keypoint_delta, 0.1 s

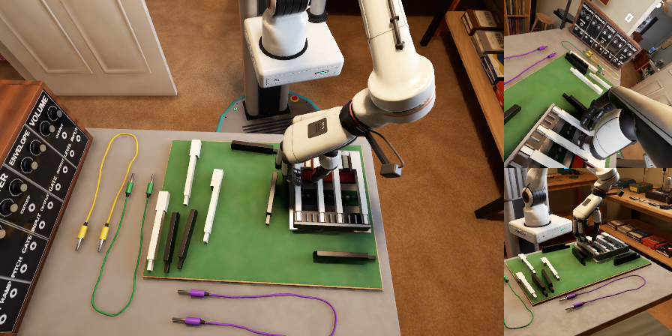R 110 606 308, 10 100 0, -99 10 8, 20, tips 21 46 177, 34 87 178, 9 87 178, -14 58 93, -31 56 84. Camera 1545, -2 88 48, 100 3 0

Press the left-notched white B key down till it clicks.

R500504500504499499513500499t500500500m500500500r500499501l500500500
